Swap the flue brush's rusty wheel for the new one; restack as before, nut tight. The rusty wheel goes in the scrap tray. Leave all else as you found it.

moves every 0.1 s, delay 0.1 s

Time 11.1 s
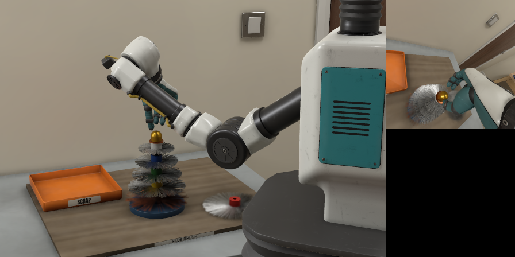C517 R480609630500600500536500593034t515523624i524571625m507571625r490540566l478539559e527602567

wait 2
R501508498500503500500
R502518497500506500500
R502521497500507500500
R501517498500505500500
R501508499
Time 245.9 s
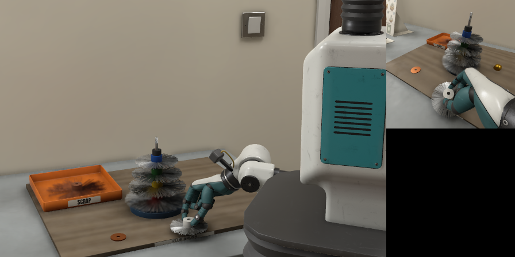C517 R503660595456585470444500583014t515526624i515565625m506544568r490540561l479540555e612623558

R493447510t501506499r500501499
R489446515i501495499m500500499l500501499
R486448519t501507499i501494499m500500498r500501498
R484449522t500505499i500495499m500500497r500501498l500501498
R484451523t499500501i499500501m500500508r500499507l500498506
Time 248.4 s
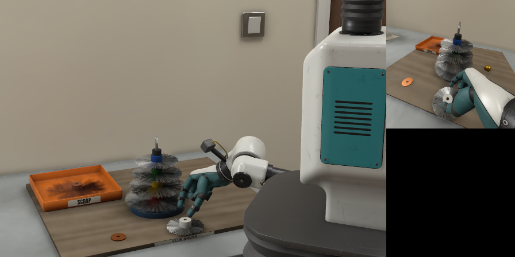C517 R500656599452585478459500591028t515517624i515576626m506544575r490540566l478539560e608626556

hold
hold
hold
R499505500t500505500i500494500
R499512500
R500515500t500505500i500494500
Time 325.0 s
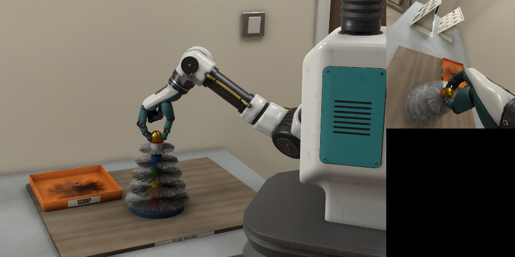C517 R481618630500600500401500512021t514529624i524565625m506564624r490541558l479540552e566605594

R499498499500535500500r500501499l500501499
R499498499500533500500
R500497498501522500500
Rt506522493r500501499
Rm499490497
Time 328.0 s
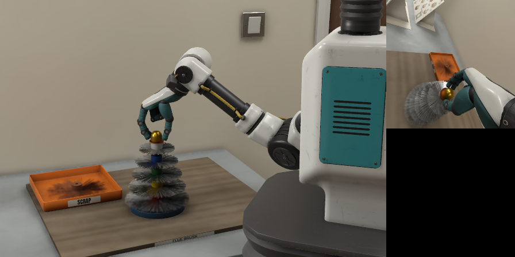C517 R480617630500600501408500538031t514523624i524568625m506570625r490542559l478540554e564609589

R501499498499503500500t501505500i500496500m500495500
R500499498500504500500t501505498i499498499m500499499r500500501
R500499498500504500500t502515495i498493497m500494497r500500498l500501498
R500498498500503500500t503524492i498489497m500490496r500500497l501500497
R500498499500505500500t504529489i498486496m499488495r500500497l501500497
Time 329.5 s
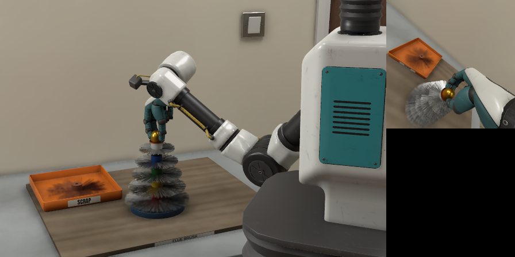C517 R480618629500600500462500593020t507530623i525563625m506566625r491541557l479540552e546614572

Rt517516495m500493497r499501499l500501499
Rt517516496m500494498r500502499
Rt517517495i497491497
R499497499500504500500
R499497499500512500500
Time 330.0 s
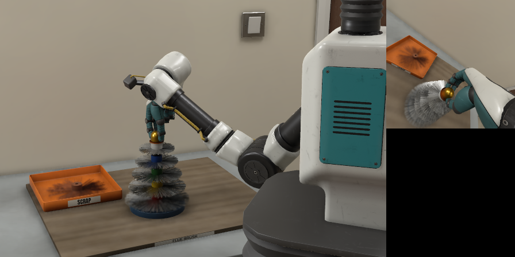C517 R481618629500600501469500595020t508530623i525564625m506564624r490543556l478541551e544614570

R499497498500515500500
hold
Rt509521493i497491497m500491496
Rt509522492i497490497m500490496
hold
Rt507518494i498492497m500492497
R501497500500500500500t503507498i499497499m500497499
R501497500500497500500t500499500i500501500m500501500
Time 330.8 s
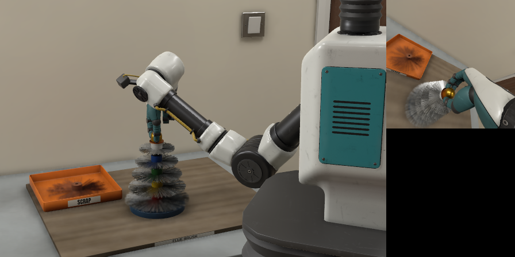C517 R480618629500600500482500598021t516529624i525564625m506566625r490543556l478541551e541613568

R501497499500489500500t500497500i500503500m500503500
R501498499500479500500t500497500i500504500m500504500
R501498499500465500500t500498500
R501499499500454500500i500501500m500501500
R501498498500462501500t500499500r500499501l500499501
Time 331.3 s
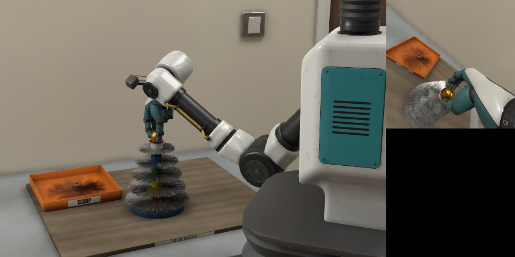C517 R480618630501600500456500590029t516525624i525568625m506569625r490543556l478541551e547614573

hold
Ri500501500r500499502l500500501
Ri499501500l500500503
R500498498500500500500t499499500i499502500m501500500r500498506l501499503
Rt499504500i499497500m501496500r500498508l501498507
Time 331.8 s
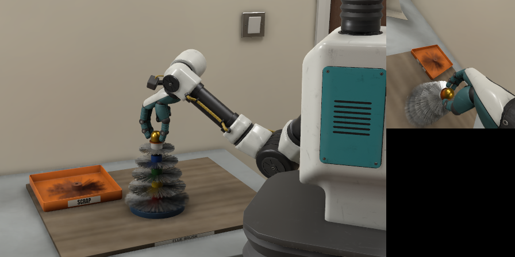C517 R480617629500600500429500570030t516524624i525569625m506570625r490542558l478541552e556613580

R502499500500502500500r500499507
R501499499500503500500t500504500m500496500
R500499499500504500500t500499500i500497500m500497500
R500498499500504500500t500504499i499500500m500499499
R500498498500504500500t502518495i499494498m500493497r500500498l500501498
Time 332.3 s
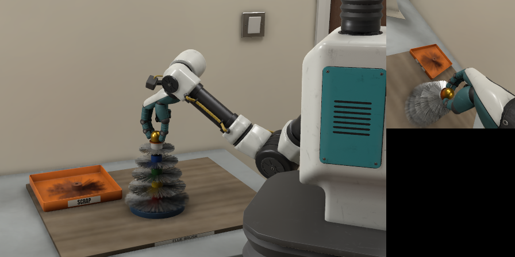C517 R480618629500600500431500572025t515526624i524566625m506566625r490540566l479539559e555614579

R501498498500507500500t503530489i498488496m499488495r500500497l501500497
R501498499500515500500t504534487i498485496m499485494r500500497l501501497
R500498499500522500500m499484494r500500497l501501498
R500498499501526500500t506532487i498485495r500500497l500500498
R501498500501527500500t508530488i498488496m499485494r500500497l500500498
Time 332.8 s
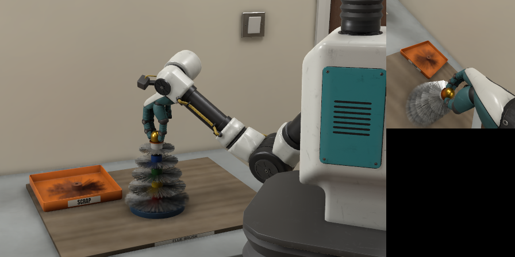C517 R480618629500600499447500585021t512529624i523564625m506565625r490540563l479540556e550614575

R502498500500526499500t509526491i499491497m499487495r500500497l500500498
R502498500500523499500t511523493i499493498m499488496r500500497l500501498
R503498500500514499500t513520494i499496498m499489496l500501498
Rt514517495i498498499m499490496r500501498l500501498
Rt515515496i498499499m499491496
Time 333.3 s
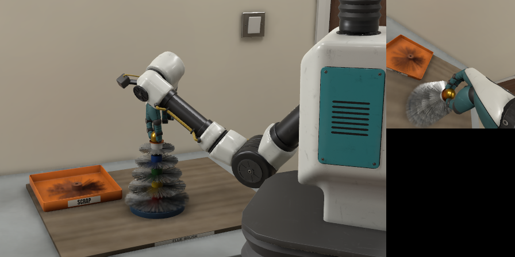C517 R480618629500600500482500598020t508529623i524561624m507567625r490540558l479541553e541613568

R502497499500501500500t514516496i498496499m499489496l500501499
Rt511520493i497492498m499488495r499501499
R502497500500502500500t509530488i497487496m500483493
R502498500500504500500t509532486i497486495m500483492r499502499
R502497500500508500500
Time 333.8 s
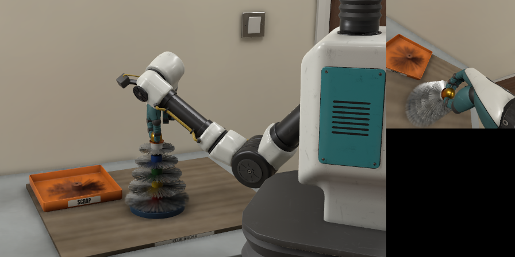C517 R480618629500600500483500599020t514529624i524563624m505565625r490542556l478542551e541613568

R502497500500513500500m499483492
R502497500500517500500
R502497500500518499500
R503497500500513499500t514532486
hold
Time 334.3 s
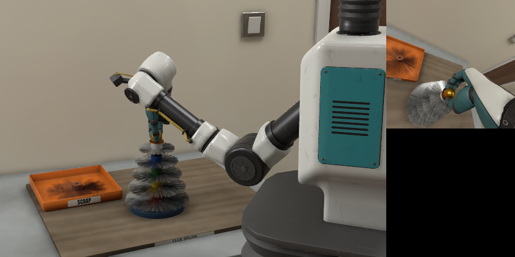C517 R479618629500600500503500600019t510530623i525562624m505566625r489543556l478542551e537611566

hold
R504497500500508500500t517530487
R503497500500514500500
R502497499500516500500t517530487m501485493
R501497499500515500500
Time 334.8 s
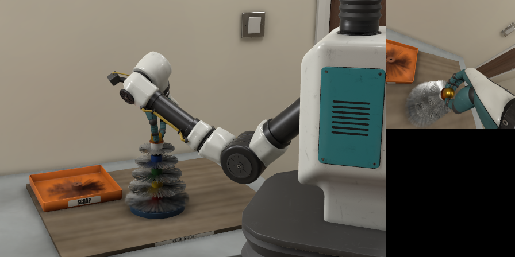C517 R480618629500600500516500599019t511529624i525563624m505564624r489543556l478542551e535609566

R500497499500511500500
hold
Rt518531487i496486495
hold
Rt520531486
R500497499500500500500t511516495i498493498m499492497
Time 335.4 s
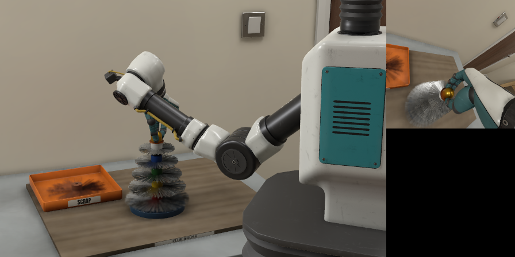C517 R480618629500600500529500596020t510530624i524564624m507565624r489543556l478542551e532607566

R500497499500499500500t500501500i501500500m500499500
R500497499500499500500t500498500i501502500m500502500
R500496499500499500500t501496500i500504500m500504500
R501490498500498500500t503489500i500511500m500511500r500499502l500499501
R501482498t505476499i500523500m500522500r500500504l500500503
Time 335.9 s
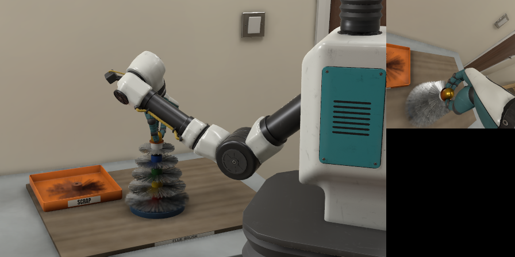C517 R480617629500600500526500596026t509526624i525566625m507567625r489543556l478542551e532607566

R502476499500499500500t504479500i499520500m499519500r500499504l500499503
R504475499500498500500t503488500i499512500m499511500l501498506
R509481499500494500500r501497504
R516489499500489500500r500498504l500500503
R521495499500487500500r500499504l500500502
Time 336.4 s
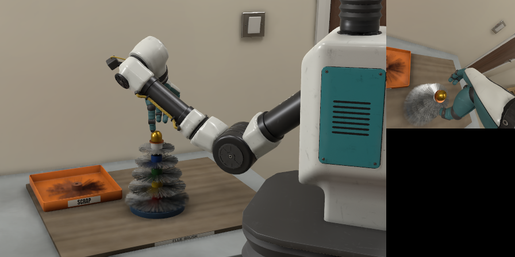C517 R482608629500600500522500598070t515504624i524589625m506589625r490541561l478539557e531605568

R522497500500486500500
R519497500501488500500r500500502
R514497499501491500500
R508498498500495500500
hold
